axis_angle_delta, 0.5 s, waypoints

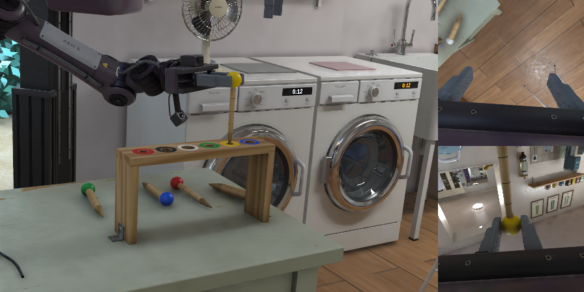R 513 -428 1062, 92 -39 11, 39 92 2, 27. L 511 -37 1170, 0 0 -100, 0 100 0, 110. Camera 793 -1623 1267, -23 94 -26, 96 26 6

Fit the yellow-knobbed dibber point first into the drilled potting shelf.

right position: 0.0 0.0 -6.0; rotation: 0.39 0.92 -0.01 6.4; gripper: 0.0
left position: 0.0 0.0 0.0
